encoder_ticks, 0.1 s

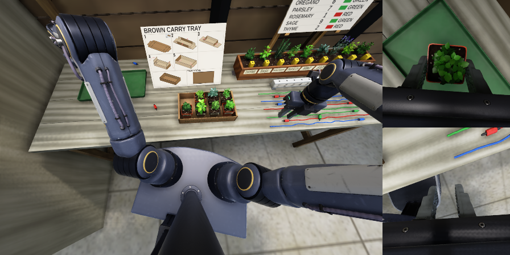R joints 6 3 -7 110 -22 65 -3, 359 -336 163, -1 0 -100, 0 -100 0, 26. L joints 1 39 -65 72 23 46 4, 477 636 152, 21 39 -90, 88 -48 0, 54. Torso joints 453. Base. Camera 30 11 642, 38 7 -92, 18 -98 0
2113,2081,1974,3297,1803,2785,2012,26,2059,2495,1306,2862,2313,2571,2090,54,453,0,0,2048

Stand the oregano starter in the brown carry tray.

2113,2080,1974,3297,1804,2784,2011,26,1933,2448,1272,2992,2276,2510,2074,44,453,0,0,2048
